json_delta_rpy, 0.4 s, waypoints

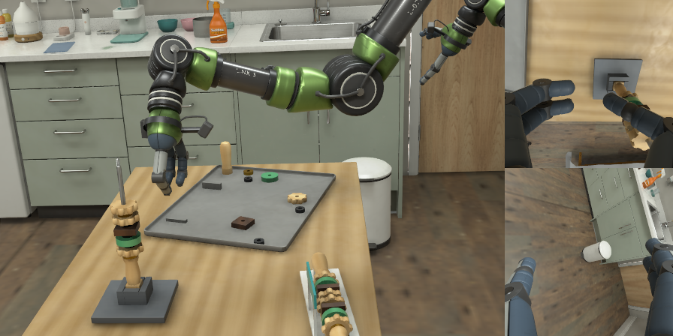R 496 -230 240, 83 -12 -54, 38 -58 72, 126, tips 0 -75 146, 12 74 147, -12 74 147. L 328 748 191, 0 1 -100, -65 76 1, 30, tips 0 24 129, 12 -23 131, -12 -23 130. Base. Camera -695 1393 675, 72 -59 -35, -65 -76 -6

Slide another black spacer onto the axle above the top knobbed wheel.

{"right": {"position": {"x": -0.2, "y": 0.2, "z": 0.1}, "rotation": {"roll": 0.1, "pitch": 0.0, "yaw": 0.0}, "thumb": {"thumb_x": 0.0, "thumb_y": 0.1, "thumb_z": 0.0}, "index": {"index_x": 0.0, "index_y": -0.1, "index_z": 0.0}, "middle": {"middle_x": 0.0, "middle_y": -0.1, "middle_z": 0.0}}, "left": {"position": {"x": 71.9, "y": -102.8, "z": -37.3}, "rotation": {"roll": -0.7, "pitch": 0.0, "yaw": -6.7}, "grip": 0.18, "thumb": {"thumb_x": 0.0, "thumb_y": -3.0, "thumb_z": -0.4}, "index": {"index_x": 0.0, "index_y": 2.9, "index_z": -0.4}, "middle": {"middle_x": 0.0, "middle_y": 2.5, "middle_z": 0.0}}, "base": {"forward": 0.1, "left": -0.1, "turn_left": 0.0}}
